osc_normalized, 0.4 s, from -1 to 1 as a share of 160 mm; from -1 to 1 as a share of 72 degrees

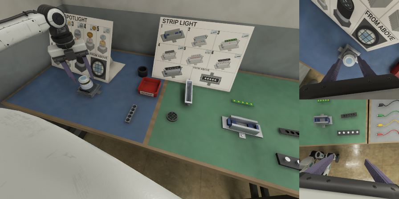R 351 -420 256, 0 0 -100, 0 -100 0, 128. L 412 539 85, 0 0 -100, 81 -58 0, 65. Base. Head 28 50. Camera 138 36 496, 57 30 -77, 47 -88 0

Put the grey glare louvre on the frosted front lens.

[0.000, 0.000, 0.000, 0.000, 0.000, 0.000, -1.00, 0.032, -0.259, 0.167, 0.000, -0.001, 0.028, -0.07, 0.000, 0.000, 0.000, 0.000, 0.000]
